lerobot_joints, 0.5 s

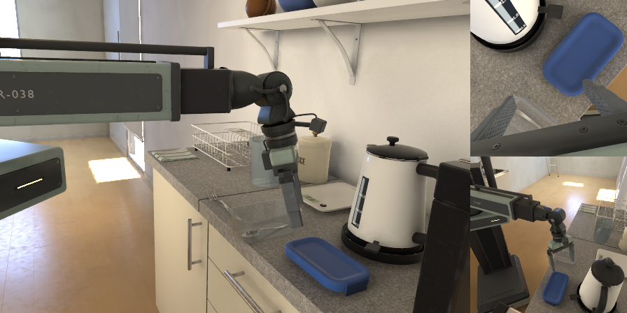R joints -42 76 -8 -77 36, 558 415 87, 26 5 -96, 14 -99 -1, 110. Torso joints 684. Camera 650 -329 393, -29 92 -26, 95 31 3
{"j1.pos": -42.4, "j2.pos": 76.4, "j3.pos": -8.4, "j4.pos": -76.8, "j5.pos": 35.7, "grip.pos": 100, "t1.pos": 683.7}

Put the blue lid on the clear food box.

{"j1.pos": -40.7, "j2.pos": 103.8, "j3.pos": -13.7, "j4.pos": -81.3, "j5.pos": 55.9, "grip.pos": 100, "t1.pos": 683.7}
